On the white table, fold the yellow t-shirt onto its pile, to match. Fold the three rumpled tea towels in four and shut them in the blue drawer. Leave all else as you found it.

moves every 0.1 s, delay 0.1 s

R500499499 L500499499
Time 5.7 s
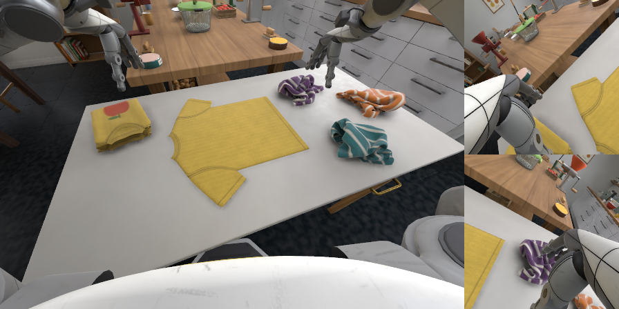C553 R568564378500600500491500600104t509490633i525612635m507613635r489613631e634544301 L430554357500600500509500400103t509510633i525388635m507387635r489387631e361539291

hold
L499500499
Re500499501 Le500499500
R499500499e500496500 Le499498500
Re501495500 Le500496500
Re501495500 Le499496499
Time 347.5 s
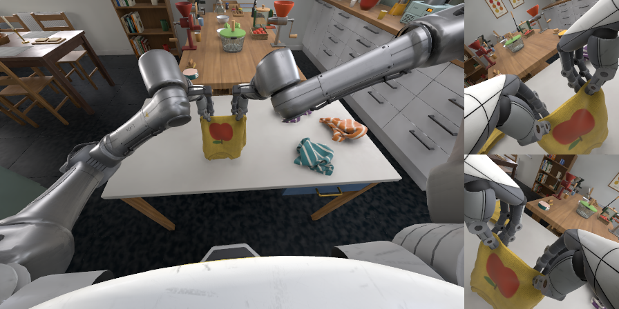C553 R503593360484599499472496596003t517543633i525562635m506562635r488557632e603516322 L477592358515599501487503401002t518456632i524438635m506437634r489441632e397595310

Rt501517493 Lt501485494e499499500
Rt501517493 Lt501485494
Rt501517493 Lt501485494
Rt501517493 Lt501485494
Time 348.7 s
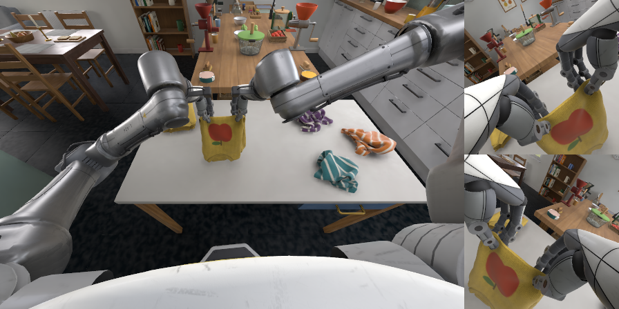C553 R503593359484599499472497596003t517543633i524562635m506562635r488557632e602516323 L477592358515599501487503401002t518456632i524438635m506437634r489441632e396595310

Rt501517493 Lt501485494 B549533533
Rt501517493 Lt501485494 B547532533
Rt501517493 Lt501485494 B544529530
Rt501517493 Lt501485494 B538525526
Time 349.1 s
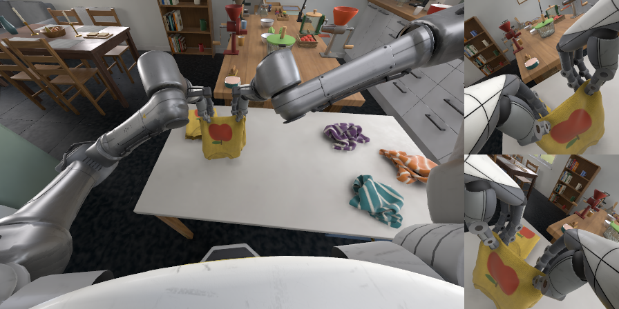C553 R503593359484599499472497596003t517543633i524562635m506562635r488557632e601516325 L477593357516599501487503401002t518456632i524438635m506437634r489441632e395595310

Rt501517493 Lt501485494 B531520521
Rt501517493 Lt501485494 B522514515
Rt501517493 Lt501485494 B513508509
Rt501517493 Lt501485494
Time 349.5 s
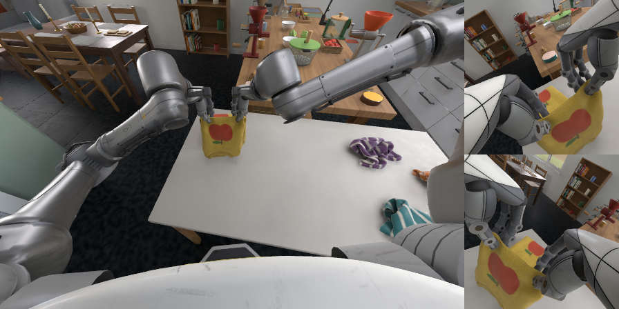C553 R503593358485599499472497596003t517543633i524562635m506562635r488557632e604516321 L478593356516599500487503401002t518456632i524438635m506437634r489441632e398595308

Rt501517493 Lt501485494
Rt501517493 L502498498t501485494
Rt501517493 Lt501485494
Rt501517493 Lt501485494
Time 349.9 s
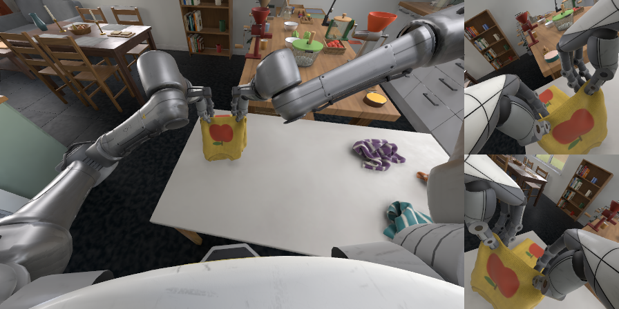C553 R503592359484599499472496596003t517543633i524562635m506562635r488557632e603516323 L477592357516599501487503401002t518456632i524438635m506437634r489441632e397595310

Rt501517493 Lt501485494
Rt501517493 Lt501485494
Rt501517493 Lt501485494
Rt501517493 Lt501485494
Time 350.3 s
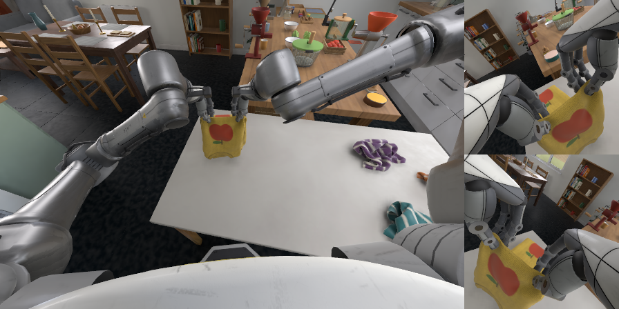C553 R503593359484599499472497596003t517543633i524562635m506562635r488557632e603516322 L477592357516599501487503401002t518456632i524438635m506437634r489441632e397595310

Rt501517493 Lt501485494
Rt501517493 Lt501485494
Rt501517493 Lt501485494
Rt501517493 Lt501485494
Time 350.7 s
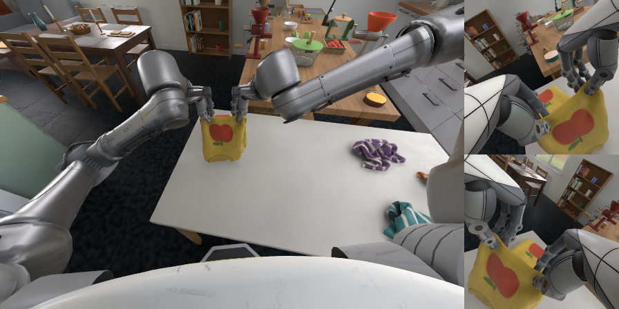C553 R503593359484599499472497596003t517543633i524562635m506562635r488557632e603516322 L477592357516599501487503401002t518456632i524438635m506437634r489441632e397595310

Rt501517493 Lt501485494
Rt501517493 Lt501485494
R500501499t501517493 L500501499t501485494
R501506499t501517493 L501506499t501485494
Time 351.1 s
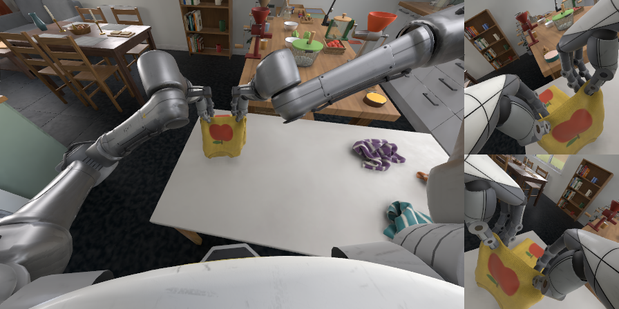C553 R503593359484599499472496596003t517543633i524562635m506562635r488557632e603517323 L477592357516599501487503401002t518456632i524438635m506437634r489441632e397595310

R502511499500499500500t501517493 L502511499500499500500t501485494
R503514501500498500500t501517493 L503515499500498500500t501485494
R503514503t501517493 L503514501t501485494
R502510506499499500500t501517493 L501510504501499500500t501485494
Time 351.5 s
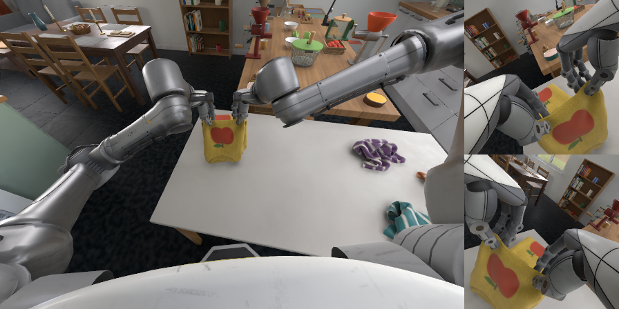C553 R504597359484599499471497596003t517543633i524562635m506562635r488557632e604520323 L478597357516599501488503401002t518456632i524438635m506437634r489441632e398598308

R501505509t501517493 L500505508500499500500t501485494
R500502514t501517493 L499502513t501485494
R499501517t501517493 L499501517t501485494
R499501518499500500500t501517493e491498504 L498501518499500500500t501485494
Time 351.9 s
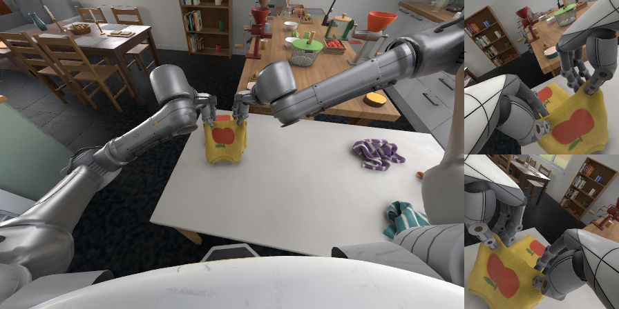C553 R504600364484599497470498595003t517543633i524562635m506562635r488557632e604522324 L479600361516599501489502401002t518456632i524438635m506437634r489441632e398599308

R499501518t501517493 L498501518t501485494
R498500517499500500500t501517493 L498500518499500500500t501485494
R498500517499500499500t501517493 L498499517t501485494
R498499517499500500500t501517493 L497500517499500499500t501485494
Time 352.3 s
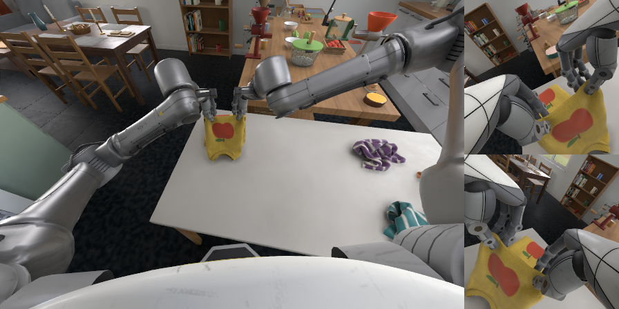C553 R504601372485599496470500595003t517543633i524562635m506562635r488557632e601522326 L478601369515599499489500401002t518456632i524438635m506437634r489441632e399597310

R498500516499500500500t501517493 L497500516t501485494
R497501516499500500500t501517493 L497500516499500500500t501485494
R498502516499500500500t501517493 L498501515499500500500t501485494
R498503515499500500500t501517493 L497504515t501485494
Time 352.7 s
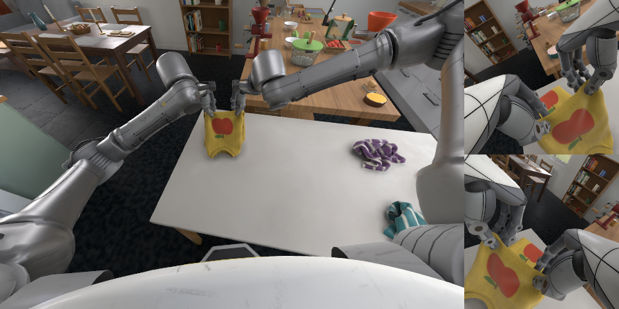C553 R503602380485599493470502595003t517543633i524562635m506562635r488557632e597522328 L477602378516599496489498401002t518456632i524438635m506437634r489441632e401594312

R498505514499500500500t501517493e488501506 L497506515499500500500t501485494
R497507514499500500500t501517493 L497507514t501485494
R498509514499500499500t501517493 L497508514499500500500t501485494
R498510513498500499500t501517493 L497510513498499499500t501485494
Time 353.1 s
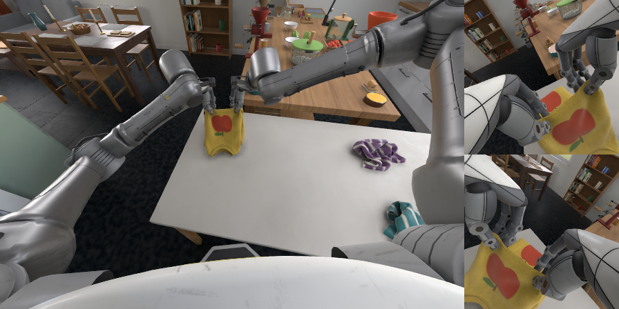C553 R502605387485598491470505595003t517543633i524562635m506562635r488557632e592522330 L476605384516599494489496401002t518456632i524439635m506437634r489441632e402594313

R498510513t501517493 L497510513t501485494
R497510513499500500500t501517493 L497510513499500500500t501485494
R498510513499500500500t501517493 L498510512499500500500t501485494
R498510512499501500500t501517493 L498510512499500500500t501485494
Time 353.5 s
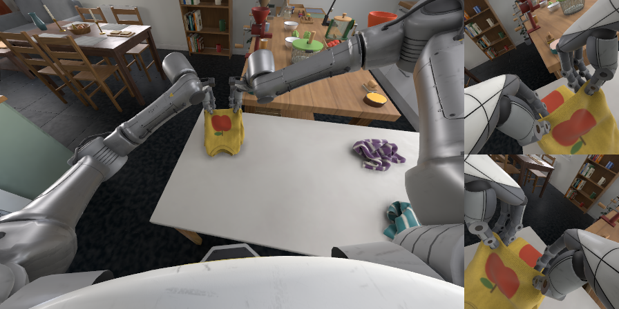C553 R501610393486598488469508595003t517543633i524562635m506562635r488557632e588525333 L475610390516598491489493401002t518456632i524439635m506437634r489441632e404594314

R498510512499501500500t501517493 L497510512499500500500t501485494
R498511512499500500500t501517493 L497510512t501485494
R498511511499500500500t501517493 L497511512499500500500t501485494
R498511511499500500500t501517493 L498512511t501485494
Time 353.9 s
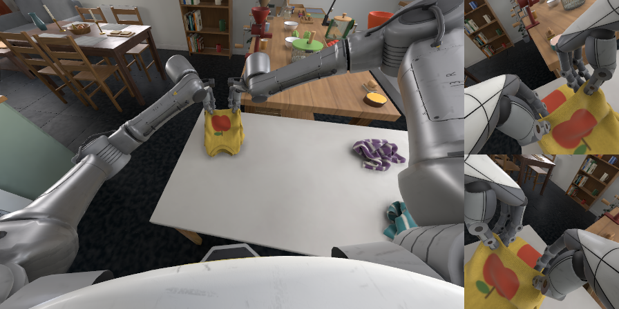C553 R500614398486598486470510595003t517543633i524561635m506562635r488557632e584528334 L474614395516598489489491401002t518456632i524439635m506437634r489441632e406594314

R498511511t501517493e485508506 L498512511499500500500t501485494
R499512511499500500500t501517493 L498512511t501485494
R499511511t501517493 L498511511499500500500t501485494
R498511512499500500500t501517493 L498510511499499499500t501485494
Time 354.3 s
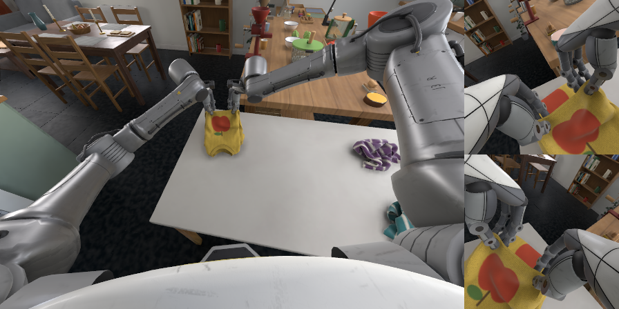C553 R499620404486598483470512595003t517543633i524561635m506562635r488557632e578532337 L473620401517598487489488401002t518456632i524439635m506437634r489441632e409593316

R498511512t501517493 L498510512499499499500t501485494
R498511511499500499500t501517493 L498511512499500500500t501485494
R498511511498500499500t501517493 L498511512499500500500t501485494
R498511511t501517493 L498511512499500500500t501485494
